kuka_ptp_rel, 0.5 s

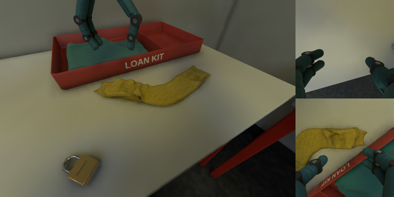R joints 92 60 -85 106 95 -78 24, 443 -177 942, 0 -1 -100, 77 64 0, 66, tips 0 -41 145, 12 41 147, -12 42 147. L joints 60 64 -38 118 82 -97 119, 425 219 987, 15 -10 -98, -52 -85 1, 78, tips 0 48 146, 12 -47 147, -12 -47 147. Torso joints 487. Base. Head -40 45. Camera 170 -52 1046, 54 -46 -71, -64 -77 0

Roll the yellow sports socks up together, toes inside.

R: PTP_REL {A1 -5.11, A2 -4.95, A3 -1.87, A4 -3.62, A5 -5.65, A6 4.62, A7 0.99}
R: GRIP(53.4)
R: SET_thumb({thumb_x 0.0, thumb_y 3.6, thumb_z -0.2})
R: SET_index({index_x 0.0, index_y -4.0, index_z 0.1})
R: SET_middle({middle_x 0.0, middle_y -4.1, middle_z 0.6})
L: GRIP(78.4)
